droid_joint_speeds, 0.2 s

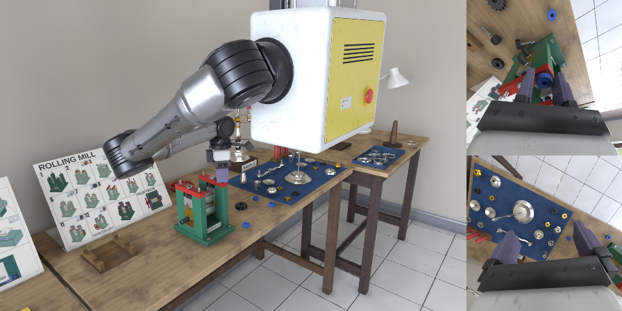R joints -42 121 12 125 96 -71 12, 327 -422 320, -31 -21 -93, -57 82 0, 94. L joints 56 16 -88 113 57 -95 145, 344 -16 201, 0 0 -100, -77 64 0, 34. Torso joints 488. Base. Camera -376 710 625, 64 -70 -32, -74 -67 -2

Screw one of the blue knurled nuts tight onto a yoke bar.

[0.00, 0.00, 0.00, 0.00, 0.00, 0.00, 0.00, 0.00, 0.00, 0.00, 0.00, 0.00, 0.00, 0.00, 0.00, 1.00, 0.000, 0.000, 0.000, 0.00]
